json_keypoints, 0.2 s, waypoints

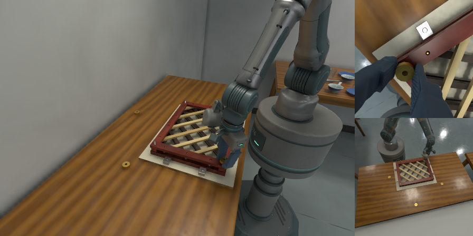R 405 250 77, 3 -9 -100, 30 -95 9, 28. Base. Camera 585 742 576, -3 -83 -56, -100 3 2
{"arm": {"points": [400.5, 260.7, 196.2, 397.5, 272.8, 74.5, 411.7, 227.4, 79.0]}, "base": [0.0, 0.0, 0.000]}

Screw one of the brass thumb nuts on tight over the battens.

{"arm": {"points": [398.8, 262.8, 195.8, 403.4, 268.0, 74.6, 382.6, 237.6, 78.2]}, "base": [-0.7, -1.1, 0.000]}
